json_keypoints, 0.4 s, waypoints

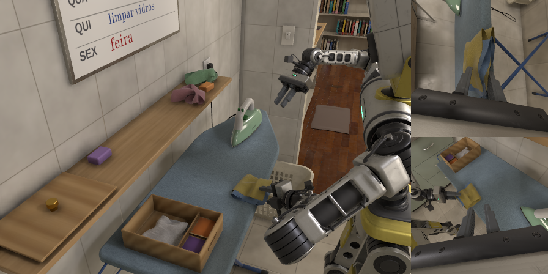R 361 -221 1138, 41 62 -67, 84 -55 0, 20. L 358 21 899, 73 -54 -41, -33 25 -91, 30. Base. Camera 236 941 1653, 30 -81 -50, -94 -33 -2
{"right": {"points": [312.3, -295.3, 1218.5, 344.6, -209.9, 1138.1, 378.2, -232.0, 1138.2]}, "left": {"points": [270.6, 86.3, 948.6, 350.2, 27.2, 876.5, 366.6, 14.8, 922.3]}, "base": [0.0, 0.0, 0.000]}

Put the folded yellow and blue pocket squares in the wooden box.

{"right": {"points": [312.3, -295.2, 1218.6, 344.6, -209.8, 1138.1, 378.2, -231.9, 1138.2]}, "left": {"points": [270.7, 86.8, 944.3, 350.9, 27.0, 874.9, 364.9, 16.6, 912.3]}}
